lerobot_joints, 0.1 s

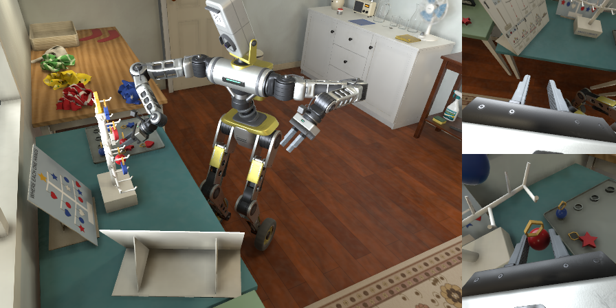R joints 80 59 -110 116 23 -96 -57, 457 -378 134, 49 -65 -57, -79 -61 1, 40. L joints 89 120 -76 133 -65 57 154, 321 364 317, 59 -37 -72, -58 -81 -5, 36. Torso joints 378. Base. Camera 1339 730 1026, -70 -42 -58, -53 85 2
{"right_j1.pos": 79.5, "right_j2.pos": 58.6, "right_j3.pos": -110.3, "right_j4.pos": 116.3, "right_j5.pos": 23.0, "right_j6.pos": -95.7, "right_j7.pos": -57.0, "right_grip.pos": 36, "left_j1.pos": 88.7, "left_j2.pos": 120.1, "left_j3.pos": -76.1, "left_j4.pos": 132.9, "left_j5.pos": -65.2, "left_j6.pos": 57.1, "left_j7.pos": 153.5, "left_grip.pos": 33, "t1.pos": 377.8, "forward.pos": 0.0, "left.pos": 0.0, "turn_left.pos": 0.0}

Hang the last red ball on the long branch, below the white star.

{"right_j1.pos": 78.5, "right_j2.pos": 47.5, "right_j3.pos": -106.7, "right_j4.pos": 110.8, "right_j5.pos": 26.9, "right_j6.pos": -100.6, "right_j7.pos": -55.7, "right_grip.pos": 33, "left_j1.pos": 88.7, "left_j2.pos": 120.1, "left_j3.pos": -76.2, "left_j4.pos": 132.9, "left_j5.pos": -65.2, "left_j6.pos": 57.1, "left_j7.pos": 153.5, "left_grip.pos": 33, "t1.pos": 377.8, "forward.pos": 0.0, "left.pos": 0.0, "turn_left.pos": 0.0}
